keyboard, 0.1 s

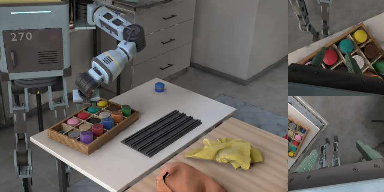R -604 655 1548, 0 100 0, -97 0 -25, 110. L -230 940 1695, -11 82 56, 98 0 19, 55. Base. Camera 1025, 2 46 89, 100 -3 0

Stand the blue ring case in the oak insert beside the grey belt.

L> d16 r2 w15 z9
